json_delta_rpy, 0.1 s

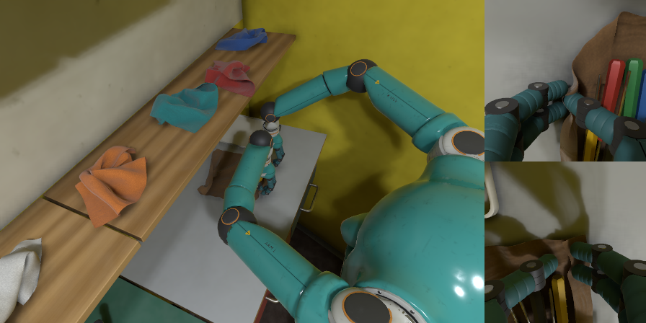R 578 -213 837, 0 1 -100, -96 -29 0, 11, tips 0 -16 145, 12 13 146, -12 13 146. L 511 -83 842, 2 -3 -100, 96 29 1, 0, tips 0 8 146, 12 -6 147, -12 -5 148. Base. Camera 84 419 1659, 51 -49 -71, -74 -66 -7

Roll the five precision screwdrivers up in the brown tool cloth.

{"right": {"position": {"x": -1.9, "y": -0.1, "z": -0.4}, "grip": 0.28, "index": {"index_x": 0.0, "index_y": 2.0, "index_z": -0.4}}, "left": {"position": {"x": -0.2, "y": 0.5, "z": 0.3}}}
